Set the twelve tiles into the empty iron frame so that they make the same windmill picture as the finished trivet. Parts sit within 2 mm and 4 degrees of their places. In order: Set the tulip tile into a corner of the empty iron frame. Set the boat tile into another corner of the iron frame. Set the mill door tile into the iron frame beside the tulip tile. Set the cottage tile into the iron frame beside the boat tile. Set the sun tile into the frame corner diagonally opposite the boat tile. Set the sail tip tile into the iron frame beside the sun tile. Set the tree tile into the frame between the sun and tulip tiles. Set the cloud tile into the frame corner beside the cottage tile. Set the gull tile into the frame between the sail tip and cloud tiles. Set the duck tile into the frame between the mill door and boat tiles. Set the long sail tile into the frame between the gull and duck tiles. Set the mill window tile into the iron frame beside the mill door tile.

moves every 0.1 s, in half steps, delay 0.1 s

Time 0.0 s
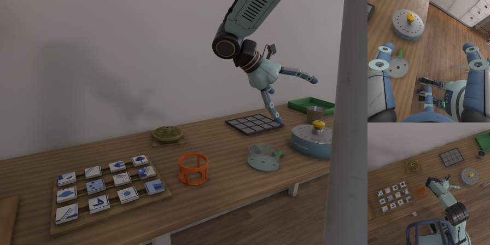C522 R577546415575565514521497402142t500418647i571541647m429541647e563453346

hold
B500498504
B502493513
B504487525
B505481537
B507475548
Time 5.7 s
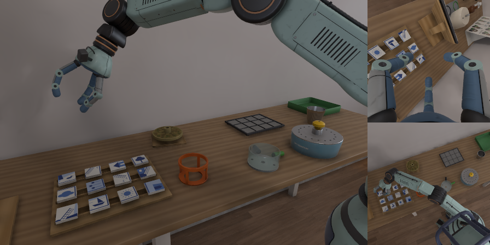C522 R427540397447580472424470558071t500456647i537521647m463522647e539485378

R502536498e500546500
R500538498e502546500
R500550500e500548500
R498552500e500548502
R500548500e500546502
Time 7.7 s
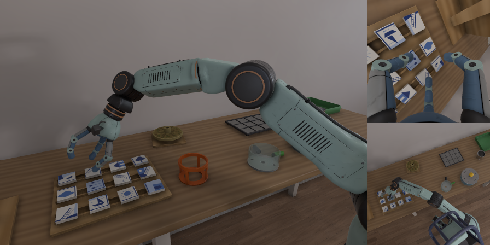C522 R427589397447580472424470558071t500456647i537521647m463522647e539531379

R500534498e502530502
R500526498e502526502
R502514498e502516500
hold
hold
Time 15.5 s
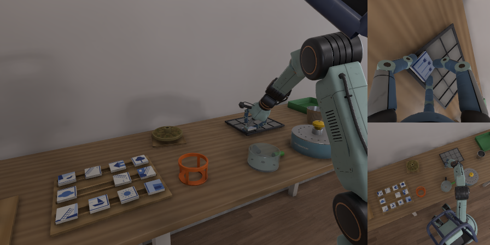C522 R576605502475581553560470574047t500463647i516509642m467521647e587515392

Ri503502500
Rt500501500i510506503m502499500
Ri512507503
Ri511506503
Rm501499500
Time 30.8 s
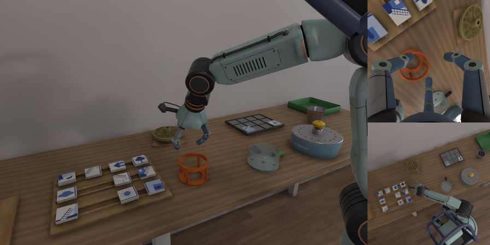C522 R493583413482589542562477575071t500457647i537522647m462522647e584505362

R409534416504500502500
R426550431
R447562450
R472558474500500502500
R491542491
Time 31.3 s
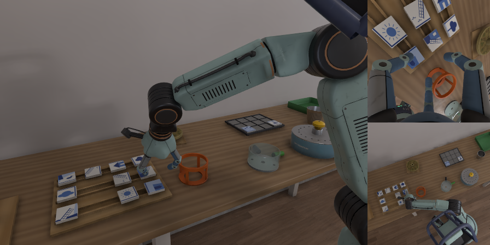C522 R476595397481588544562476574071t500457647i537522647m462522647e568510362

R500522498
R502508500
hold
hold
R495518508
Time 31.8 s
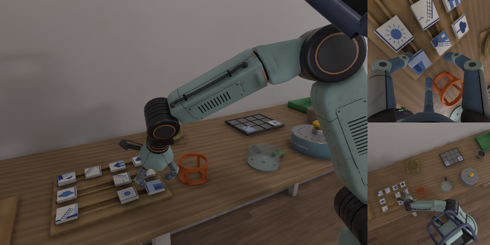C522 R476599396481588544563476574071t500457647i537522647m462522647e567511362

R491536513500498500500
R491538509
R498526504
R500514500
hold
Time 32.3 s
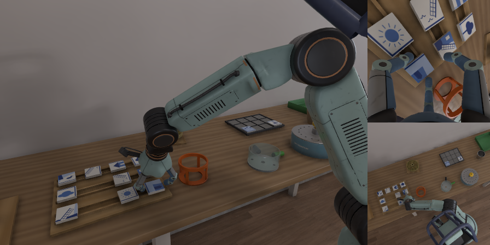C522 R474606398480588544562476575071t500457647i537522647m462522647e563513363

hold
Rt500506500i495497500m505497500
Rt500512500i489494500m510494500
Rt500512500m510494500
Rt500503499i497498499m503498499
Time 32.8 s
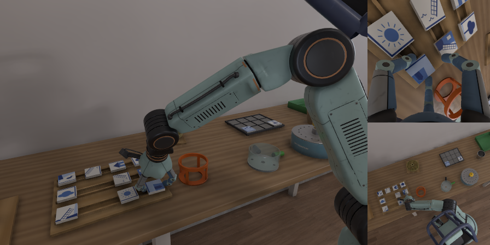C522 R474606398480588544562476575056t500464647i529517647m468520647e563513363

Rt500505498i495497498m507494498
Rt500509496i491495496m512490495
Rt500510497i490494496m513490495
Rt500513497i491495497m514488495
Rm512487496
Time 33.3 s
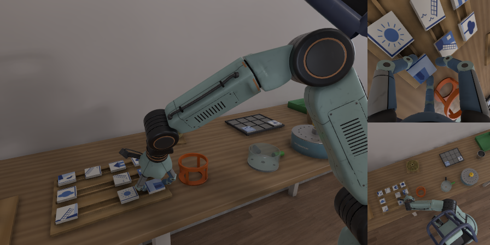C522 R474606398480588544562476575045t500465646i519511643m472521646e563513363

Rm511486496
Rm510485496
R500496500
R500482500m510484495
R502464502
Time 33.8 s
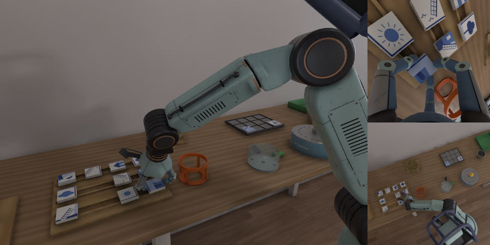C522 R474605398480588544562476575043t500466647i516509642m471521646e564512363

R509438511500496498500
R522420525498490498500m510483495
R547422551496480498500
R571436575494470498500
R585456588494464498500
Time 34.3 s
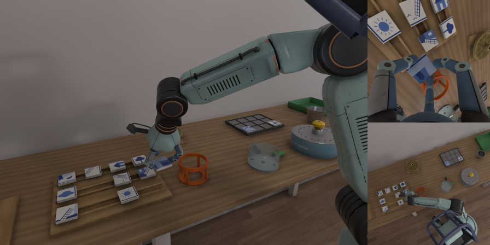C522 R486586411475589537547478585043t500465647i516509642m471520646e579506363

R590474592494462496500
R592486596496460496500
R592492596496460496500
R594498596496460494500m509483495
R592500596497460492500
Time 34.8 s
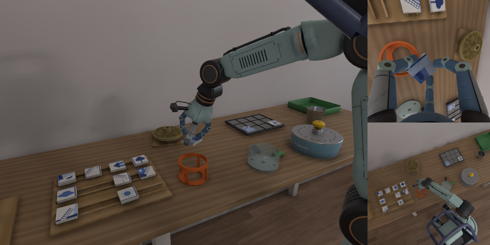C522 R509583433468592523516481597043t500465647i516509642m470520646e588504359

R592506594497460492500
R594508594498460494500
R594510596498460494500
R592512592499460492500
R594516592501460490500
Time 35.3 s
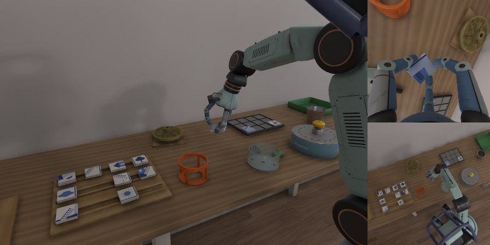C522 R534585458467594508478484596044t500465647i516509642m469519646e582508373

R594518592501460492500
R592520590501460492500
R592522590501460492500
R594522590501462492500
R593526588503462492500
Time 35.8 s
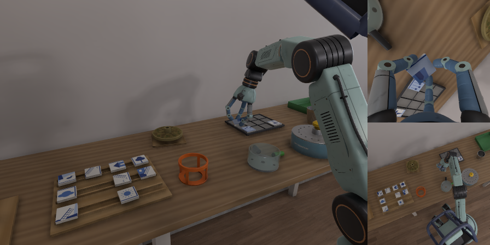C522 R560590482473596496444487582044t500465647i516509642m469519646e585520399

R593530588505462492500
R591534584505464492500
R579538573503468492500
R562542560502474494500
R538542537502484496500
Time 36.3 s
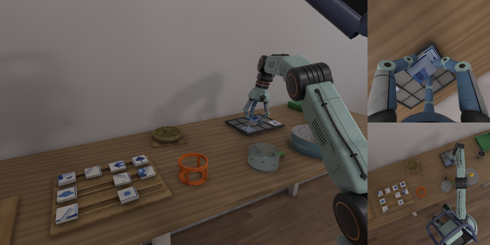C522 R583600503481598491420490560044t500465647i516509642m469519646e594541422

R517536517502494498500
R504518504
R500506502502500500500
hold
hold
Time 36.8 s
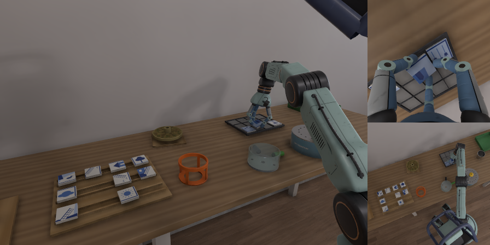C522 R585605505482598491418490557044t500465647i516509642m469519646e595544424

R500504498
R500510496
R500512498
R500512500
hold
hold
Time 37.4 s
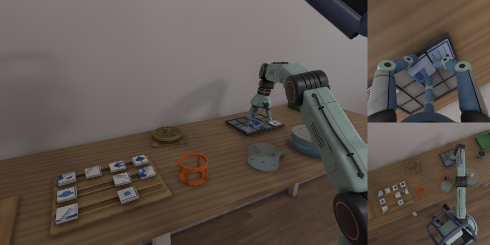C522 R585607505482598491418490557044t500465647i516509642m469519646e595543424

hold
Rt500510497m508488497
Rt500503499m503496499
Rt500499500i501501500m499500500
Rt500497500i503502500m497501500
Rt500496500i504502501m497502500
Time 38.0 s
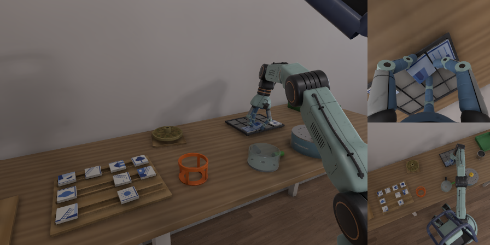C522 R585607505482598491418490557046t500464647i516510642m468520646e595543424

Rm498501500
Ri502501500m499500500
Rt500501500i508505502m502498500
Rt500501500i511506503
Ri510506503
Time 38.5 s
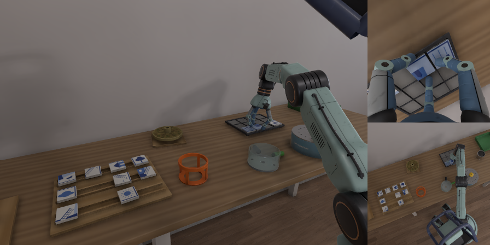C522 R585607505482598491418490557054t500461647i523514644m466520646e595543424

Ri507504502m500499500
hold
hold
R496484498t500495500i506503500m495503500
R490466495
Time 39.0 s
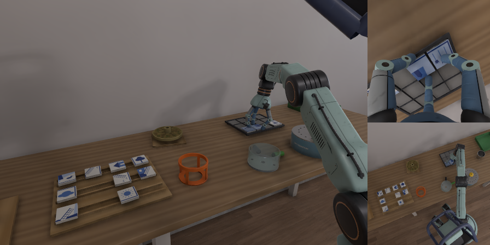C522 R585607505482598491418490557060t500461647i532519646m467519646e595543424

R465454482498500502500m496502500
R438454466498500506500
R411460450495500508500
R396470441495500508500
R388478439495500510500
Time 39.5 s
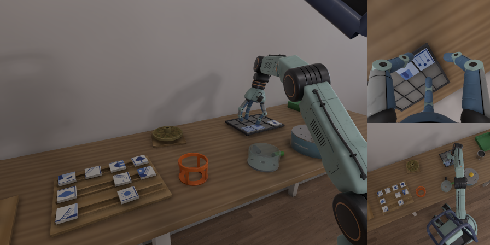C522 R570596496478597489419488557070t500457647i537521646m462522646e587534415

R384482436495500510500
R384486436493500510500
R386488439493500510500
R386490439495500510500
R384492436495500512500
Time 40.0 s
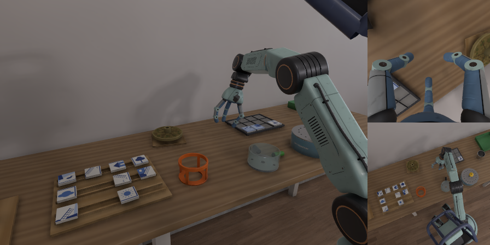C522 R538592479470594485420484558070t500457647i537521646m462522646e577526404

R386494437495500512500
R386494437495500510500
R386496437495500510500
R384498436495500510500
R386498439495500512500
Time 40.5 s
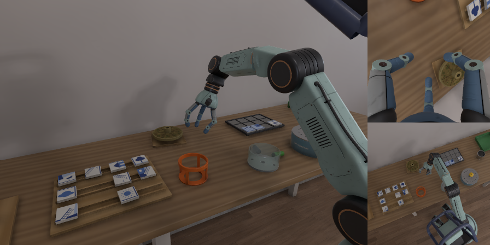C522 R507591462462591482422479559070t500457647i537521646m462522646e569525397

R384498436495500512500
R386500439495500510500
R386502439495500510500
R386506439495502512500
R384506436495502512500
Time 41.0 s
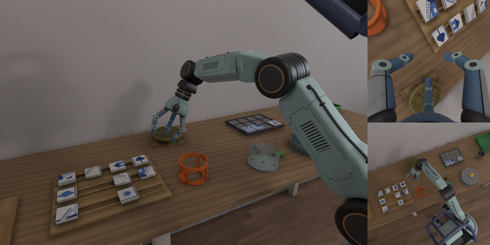C522 R475591445454586478424475560070t500457647i537521646m462522646e558528393

R386510437495500510500
R388512439495500510500
R399518445495500510500
R417524457497500510500
R448530473
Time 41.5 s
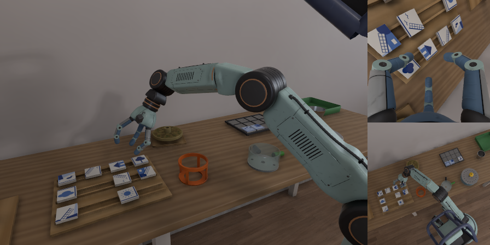C522 R445594428447581475426471561070t500457647i537521646m462522646e546537391

R475532488498500504500
R492520497
hold
hold
hold
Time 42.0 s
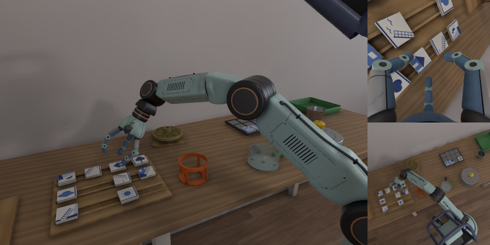C522 R440599426446580474427470561070t500457647i537521646m462522646e544540391

R495516492502500500500
R489530483504500500500
R491532487
R498524496
R500514500
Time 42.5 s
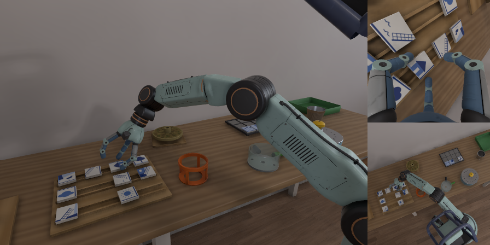C522 R438604424445580475427469561070t500457647i537521646m462522646e543540390

R500506500
hold
hold
Rt500506500i495498500m505497500
Rt500512500i490495500m510494500
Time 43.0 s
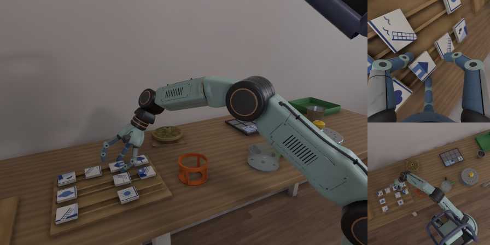C522 R438606424445580475427469561069t500458647i537521646m463521646e543540391

Rt500512500i490494501m510494500
Rt500502499i498499500m503499499
Rt500504498i496498498m507494497
Rt500508496i492495496m512490495
Rt500511497i490494496
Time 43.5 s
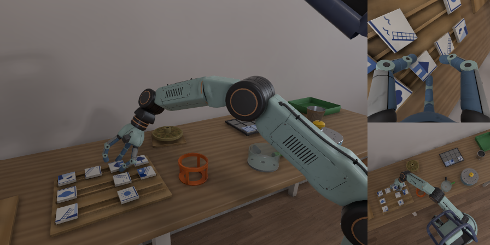C522 R438606424445580475427469561052t500464646i526515645m470520646e543540391

Rt500513497i491495497m513489496
Ri495497499m511488496
Rm511486496
Rm510485496
R500496500
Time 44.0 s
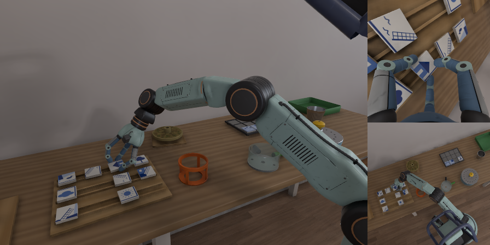C522 R438606424445580475427469561044t500465646i518510642m471521646e543540391

R502484502
R508468507500502500500
R531458520500508498500
R558456536500514498500m510484496
R583462553500522498500
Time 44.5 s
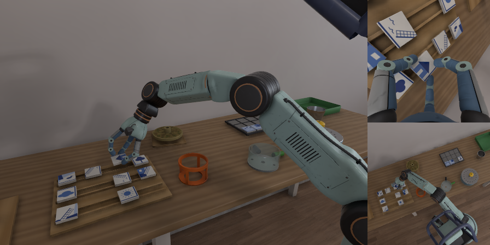C522 R445598428445580478430469565044t500465646i517510642m471521646e548534390

R598472564500526496500
R606480569500528496500
R608486569500530496500
R608488569500530496500
R608490569500530496500
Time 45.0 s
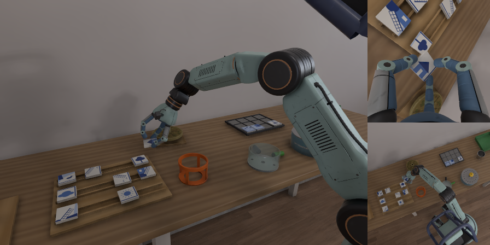C522 R473592446442582493449471581045t500465646i517510642m470520646e564521387

R608494569500528496500
R608496569500528494500
R608496571500530494500
R606496569500530496500m510484495
R606498569500528496500
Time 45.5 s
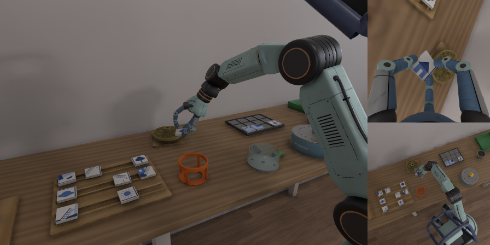C522 R503591466445583509472472592045t500465646i517510642m469520646e574516386

R606498569500528496500
R608498571500530496500
R608500571498530496500
R606502571498530496500
R606502569500530496500
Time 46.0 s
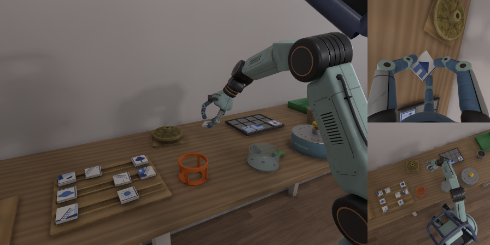C522 R532591485452585522497474596045t500465647i517510642m469519646e581516390

R606502567500528496500
R606502569498528496500
R608504569498530498500
R608506569498530498500
R606506569498528496500
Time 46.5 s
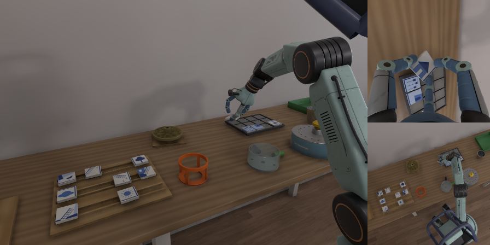C522 R561591504461586532523476594045t500465647i517510642m469519646e587520399

R606508569500528496500
R606510567500530498500
R606510567498530498500
R608514569498528498500
R604520567498528498500
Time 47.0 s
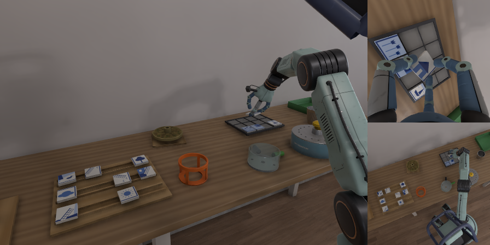C522 R591594523472588539546477586045t500465647i517510642m469519646e597530413

R590528558500526498500
R573534547500520498500
R544534529500512498500
R519532511
R504520502
